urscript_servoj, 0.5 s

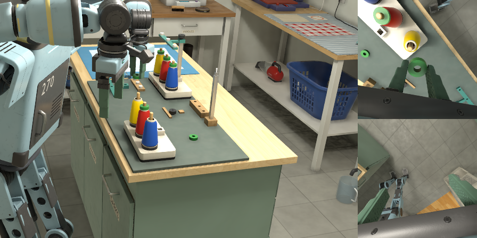R joints -9 130 31 92 -52 95 -159, 401 -408 431, 0 0 -100, 0 -100 0, 110. L joints 113 69 -92 135 -78 95 -49, 301 283 248, -1 0 -100, -90 44 1, 33. Torso joints 510. Base. Camera 714 -1513 936, -12 90 -42, 98 17 8
servoj([-0.1626, 2.2700, 0.5464, 1.6121, -0.9107, 1.6495, -2.7671]) # right
rq_move(0) # right
servoj([1.9782, 1.2054, -1.5988, 2.3644, -1.3635, 1.6544, -0.8567]) # left
rq_move(179) # left
set_torso([0.510])
set_base([0.000, 0.000, 0.0000])

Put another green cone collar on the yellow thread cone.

servoj([-0.1619, 2.2689, 0.5464, 1.6119, -0.9107, 1.6499, -2.7676]) # right
servoj([1.9688, 1.1188, -1.5932, 2.3239, -1.3633, 1.6395, -0.8115]) # left
rq_move(202) # left
